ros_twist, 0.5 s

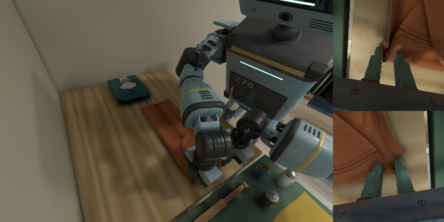R 569 75 16, -1 -4 -100, 18 98 -4, 20. L 432 99 15, 7 -7 -100, -17 -98 5, 19. Base. Camera 824 159 536, -52 -52 -68, -75 65 8

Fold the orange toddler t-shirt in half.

right_twist: {linear: {x: -0.002, y: -0.015, z: 0.002}, angular: {x: -0.01, y: -0.01, z: 0.00}}
right_gripper: {position: 0.009}
left_twist: {linear: {x: -0.004, y: -0.015, z: 0.001}, angular: {x: -0.01, y: 0.00, z: 0.00}}
left_gripper: {position: 0.008}
cmd_vel: {linear: {x: 0.000, y: 0.000}, angular: {z: 0.000}}
